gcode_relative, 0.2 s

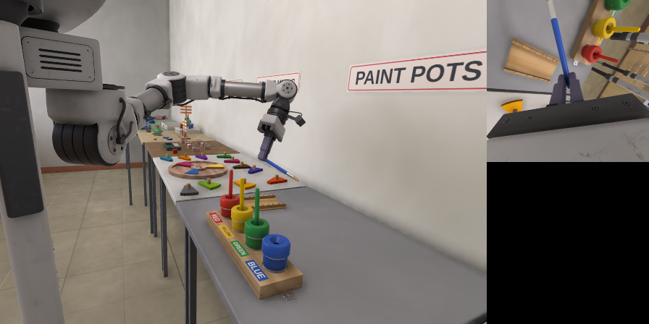R 700 -51 958, -45 -4 -89, -84 -33 44, 9. Base. Camera 97 -594 1130, 67 70 -23, 73 -68 5

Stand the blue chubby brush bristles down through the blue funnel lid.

G91 G1 X-19.4 Y-21.1 Z5.0 A2.5 B4.1 C6.5 S6.3
